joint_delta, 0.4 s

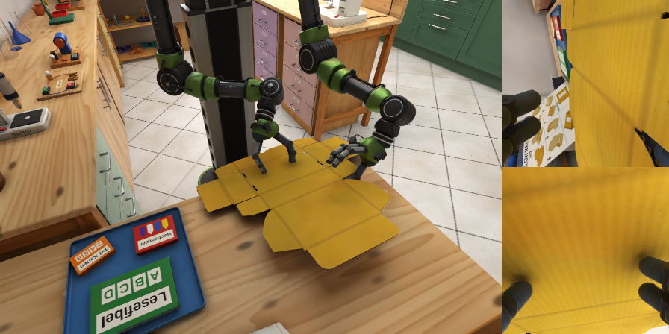R joints -51 -8 100 -52 -99 -25, 443 -22 810, 70 5 -72, 2 100 9, 84, tips 0 -51 145, 12 50 147, -12 50 147. L joints 7 18 71 35 -82 -105, 599 88 858, 6 -96 -28, 24 29 -93, 71, tips 0 45 145, 12 -43 147, -12 -43 147. Torso joints 636. Base. Camera 1006 -332 1407, -68 26 -69, 40 92 -5

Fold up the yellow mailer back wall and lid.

R539521440499569501501t500499500i500500500m500500500 L500503494500502499499t500499500i500500500m500500500 B500500500
